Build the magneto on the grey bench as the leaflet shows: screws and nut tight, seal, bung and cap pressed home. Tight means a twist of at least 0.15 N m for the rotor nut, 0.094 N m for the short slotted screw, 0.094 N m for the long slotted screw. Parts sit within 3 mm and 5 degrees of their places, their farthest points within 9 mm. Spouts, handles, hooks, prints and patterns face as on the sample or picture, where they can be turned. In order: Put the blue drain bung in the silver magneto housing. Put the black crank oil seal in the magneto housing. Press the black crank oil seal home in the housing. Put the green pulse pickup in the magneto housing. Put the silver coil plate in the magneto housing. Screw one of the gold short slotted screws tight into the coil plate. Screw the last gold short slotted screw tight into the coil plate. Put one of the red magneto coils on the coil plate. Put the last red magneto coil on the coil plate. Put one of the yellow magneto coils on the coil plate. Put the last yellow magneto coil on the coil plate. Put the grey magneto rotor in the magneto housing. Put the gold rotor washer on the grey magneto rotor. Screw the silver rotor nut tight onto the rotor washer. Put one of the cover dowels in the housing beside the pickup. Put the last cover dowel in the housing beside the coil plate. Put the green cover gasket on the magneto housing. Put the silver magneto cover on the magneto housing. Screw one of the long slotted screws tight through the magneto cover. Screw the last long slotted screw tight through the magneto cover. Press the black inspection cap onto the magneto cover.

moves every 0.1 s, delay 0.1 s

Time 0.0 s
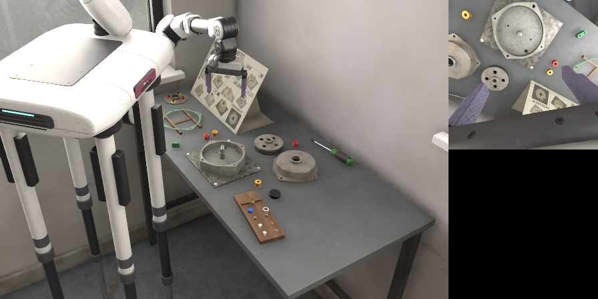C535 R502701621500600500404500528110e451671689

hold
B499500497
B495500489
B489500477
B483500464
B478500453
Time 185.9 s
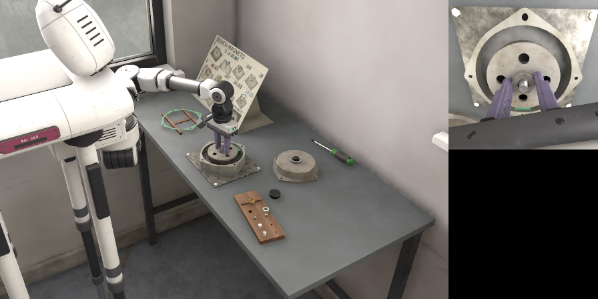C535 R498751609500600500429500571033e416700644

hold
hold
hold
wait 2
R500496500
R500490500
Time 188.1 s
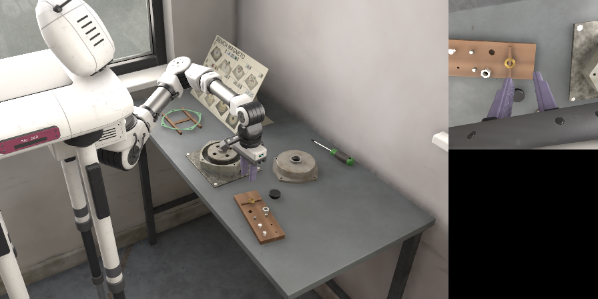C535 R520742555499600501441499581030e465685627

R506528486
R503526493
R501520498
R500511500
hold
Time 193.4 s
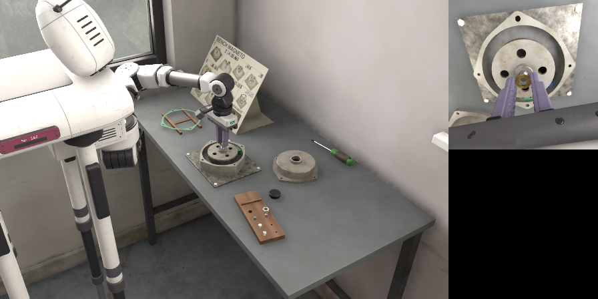C535 R498744609500600501438499579022e417698644

R500509500
R499509500
R500509500
hold
R500502500
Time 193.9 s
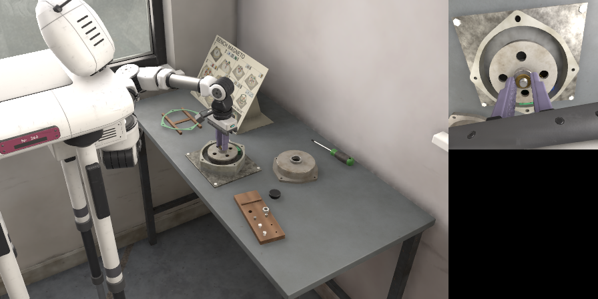C535 R498748609500600501437499578022e416700644

hold
hold
R500500500500500500510
R500500500500500500506
hold
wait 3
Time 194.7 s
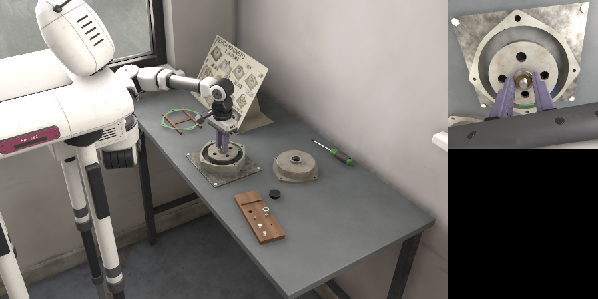C535 R498749609500600501437499578032e416700644

hold
hold
R500491500
R501483499500498500500
R505478491500487500500
R509479483500474500500
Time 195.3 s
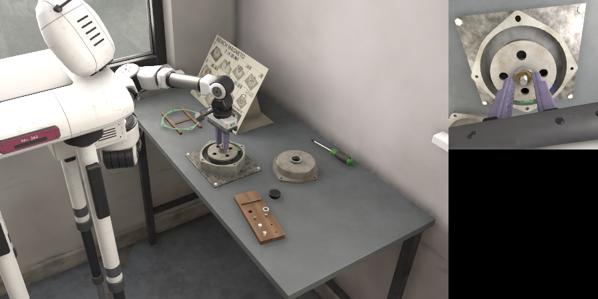C535 R498746609500600501437499577028e417698644

R512485477500465500500
R513492474500461500500e521473492
R514497473500460500500
R514499474500459500500
R513500474500459500500e525494496
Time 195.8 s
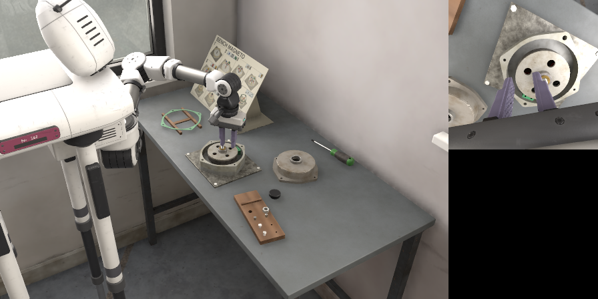C535 R504739597499600501405499530028e426686640

R513500474500459500500e527501497
R514501474500460499500e529507498
R514500474500460499500e527498494
R513500473500460500500e528501494
R513500474500459500500e527498492
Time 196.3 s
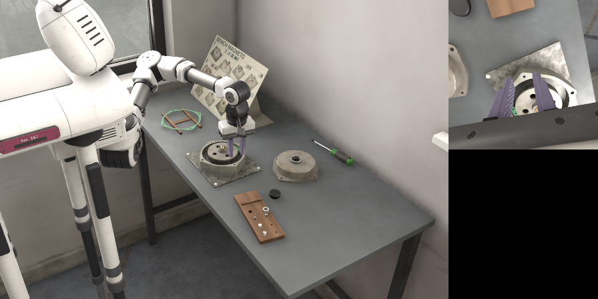C535 R511739584500600501409500460028e440684638

R514500474500459500500e528499491
R514500474500459500500e528500491
R513500473500460500500e528502490
R513500474500460499500e527505490
R514500474500460499500e525498487
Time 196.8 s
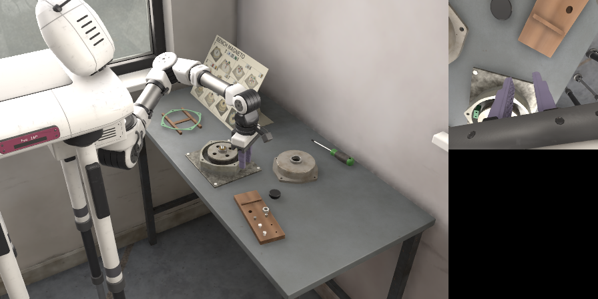C535 R518739570499600501458500409028e454683633

R514500474500459499500e526499486
R513500474500459500500e527501485
R513501474500459500500e525500485
R514501474500460500500e526504484
R514501473500460499500e525501482
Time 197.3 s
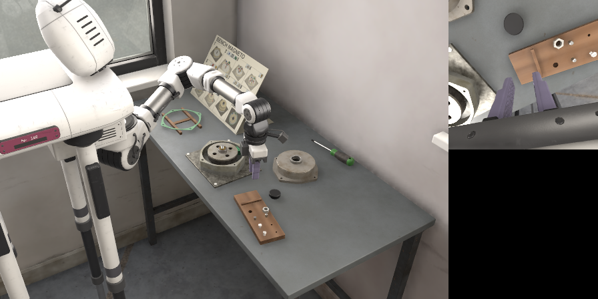C535 R524739556499600501528501404028e468684625

R513504473500460500500e522496481
R513509474500460500500e524504482
R512519477500464500500e524514485
R510530481500469499500
R506532488500480499500
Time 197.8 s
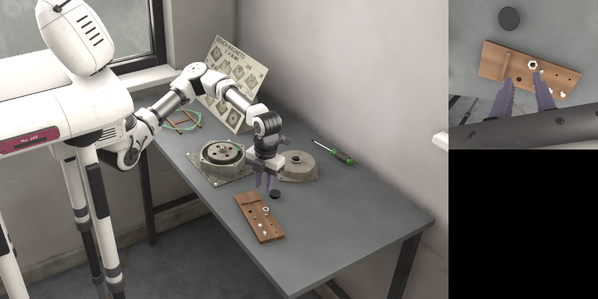C535 R531743543499600501583501444028e480686616

R502527494500491500500
R501516498500497500500
hold
hold
hold
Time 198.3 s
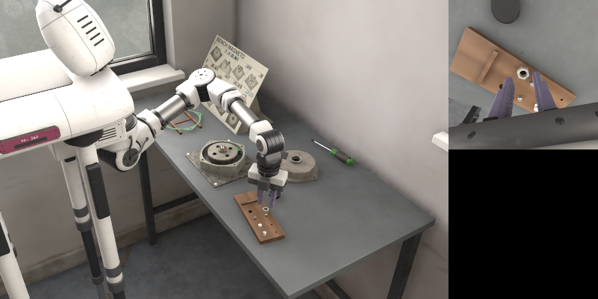C535 R533754540500600501592501461028e484689614

hold
R500505501
R500509501
R500512502
R500512501
R500511501
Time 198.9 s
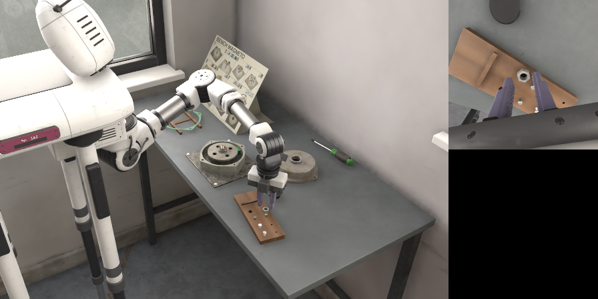C535 R533757540500600501592500461028e484691614

R500509500
hold
R500502500
hold
R500501500500500500472
hold
